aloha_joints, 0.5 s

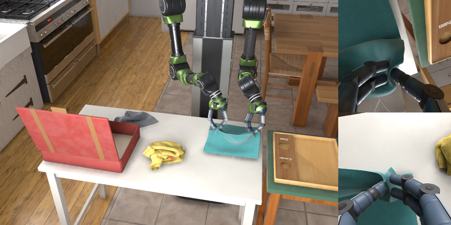R joints -34 10 103 19 -68 117, 550 90 156, 48 -1 -88, -5 -100 -2, 1, tips 0 -18 144, 12 0 145, -12 0 144. L joints 0 -5 118 -37 -68 -110, 551 283 155, 47 -1 -88, 43 88 22, 1, tips 0 1 143, 12 -16 146, -12 -17 145. Torso joints 652. Base. Camera 2027 173 1232, -81 -18 -56, -20 98 -1
[0.003, -0.091, 2.066, -0.644, -1.183, -1.917, 0.01, 0.000, 0.001, 0.143, 0.012, -0.016, 0.146, -0.012, -0.017, 0.145, -0.592, 0.175, 1.801, 0.338, -1.191, 2.038, 0.01, 0.000, -0.018, 0.144, 0.012, 0.000, 0.145, -0.012, 0.000, 0.144, 0.652, 0.000, 0.000, 0.000]

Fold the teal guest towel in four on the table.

[0.009, -0.398, 2.198, -0.755, -0.929, -1.681, 0.00, 0.000, -0.023, 0.126, 0.012, 0.008, 0.135, -0.012, 0.001, 0.137, -0.759, -0.058, 1.959, 0.149, -0.982, 2.124, 0.00, 0.000, 0.009, 0.130, 0.012, -0.021, 0.133, -0.012, -0.019, 0.133, 0.652, 0.000, 0.000, 0.000]
